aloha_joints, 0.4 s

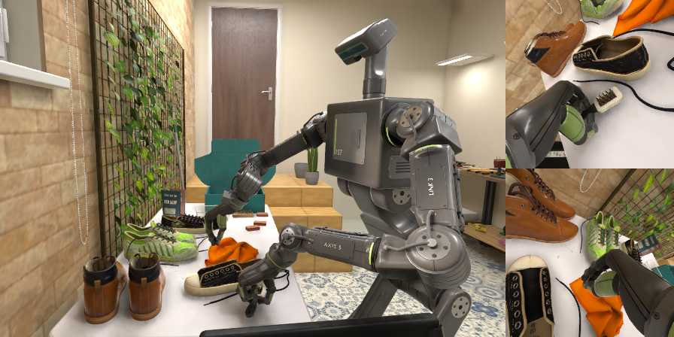R joints 56 27 -80 103 24 -106 112, 474 -129 105, 1 0 -100, 73 -69 1, 0, tips 15 42 124, 24 51 125, 6 50 125, -10 41 60, -21 40 55. L joints 28 38 -65 106 21 -54 35, 414 93 9, -1 1 -100, -85 53 1, 3, tips 18 -33 106, 18 -59 108, 6 -44 64, -10 -42 57, -22 -41 52. Torso joints 452. Base. Camera 643 811 467, -29 -95 -13, -96 29 2
[0.495, 0.663, -1.127, 1.854, 0.373, -0.944, 0.602, 0.03, 0.018, -0.033, 0.106, 0.018, -0.059, 0.108, 0.006, -0.044, 0.064, -0.010, -0.042, 0.057, -0.022, -0.041, 0.052, 0.974, 0.469, -1.400, 1.798, 0.427, -1.844, 1.952, 0.00, 0.015, 0.042, 0.124, 0.024, 0.051, 0.125, 0.006, 0.050, 0.125, -0.010, 0.041, 0.060, -0.021, 0.040, 0.055, 0.452, 0.000, 0.000, 0.000]

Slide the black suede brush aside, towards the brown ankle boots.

[0.499, 0.667, -1.125, 1.859, 0.381, -0.947, 0.599, 0.01, 0.018, -0.034, 0.105, 0.019, -0.055, 0.106, 0.006, -0.044, 0.067, -0.010, -0.042, 0.058, -0.021, -0.041, 0.053, 0.974, 0.470, -1.400, 1.798, 0.427, -1.844, 1.952, 0.00, 0.015, 0.046, 0.123, 0.023, 0.050, 0.125, 0.006, 0.048, 0.124, -0.010, 0.041, 0.061, -0.021, 0.040, 0.055, 0.452, 0.000, 0.000, 0.000]
